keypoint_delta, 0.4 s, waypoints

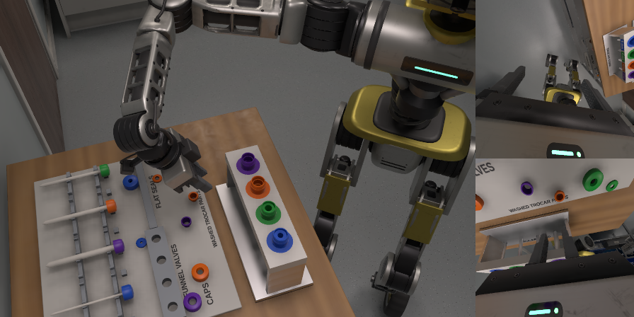R -74 803 577, 48 87 16, -31 0 95, 28. L 414 528 418, 0 100 0, -93 0 37, 110. Base. Camera 910, 0 79 62, 100 0 0

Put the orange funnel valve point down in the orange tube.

R475540518498500504501499495 L500500500 B500500500
